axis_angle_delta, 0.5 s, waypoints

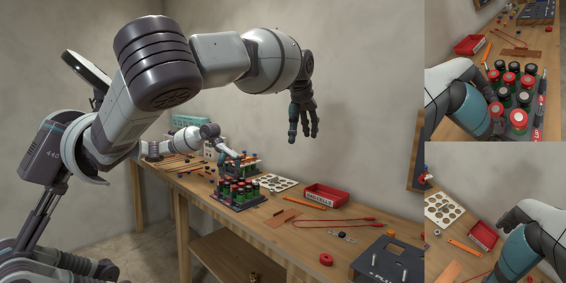R 583 -637 312, 0 0 -100, 100 0 0, 119, tips 21 -14 152, 30 130 154, 6 130 155. L 582 -307 76, -30 -15 -94, -47 88 1, 15, tips 23 -33 153, 24 -81 155, 9 -56 79. Base. Camera -193 -966 464, 70 69 -20, 70 -72 -3

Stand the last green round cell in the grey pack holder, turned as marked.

right position: 0.0 0.0 0.0
left position: 0.0 0.0 0.0; gripper: 2.1; thumb: 0.0 0.5 0.0; index: -0.1 -0.6 0.0; middle: 0.0 0.0 0.2
